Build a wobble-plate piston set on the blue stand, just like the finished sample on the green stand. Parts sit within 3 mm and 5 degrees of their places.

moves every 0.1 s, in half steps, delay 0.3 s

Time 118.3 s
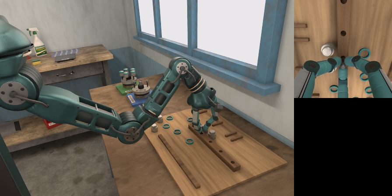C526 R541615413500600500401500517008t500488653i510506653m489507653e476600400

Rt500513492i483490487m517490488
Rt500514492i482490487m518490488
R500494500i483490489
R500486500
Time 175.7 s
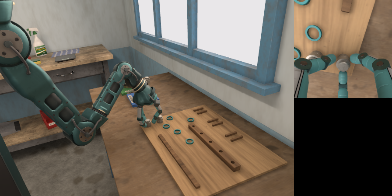C526 R490621441500600500400500498031t500477652i520512653m479512653e434599400

Rt500503499i496498498m504497498
Rt500508496i490494494m510494494
Rt500513494i484491491m516491491
Rt500513494i484491491m516491491
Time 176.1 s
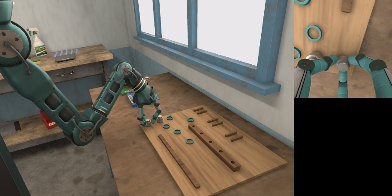C526 R490620441500600500400500498025t500479653i518510653m482510653e434599400

R500494500
R500486500
R499478510500496500500
R496470522500492500500
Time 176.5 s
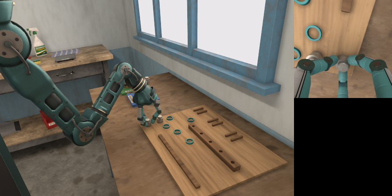C526 R490621440500600500400500498022t500480652i516509652m483510652e434599400

R494464538500486500500
R494460554500480500500
R492456568499476502500
R492452578500472500500
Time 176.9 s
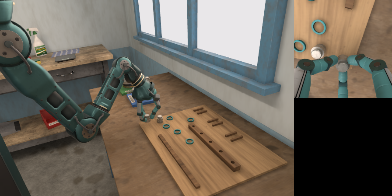C526 R490615444500600500400500494022t500480652i516509652m483510652e436597403

R490452586500470500500
R489452590502470501500
R489454590502472501500
R489456590500472500500
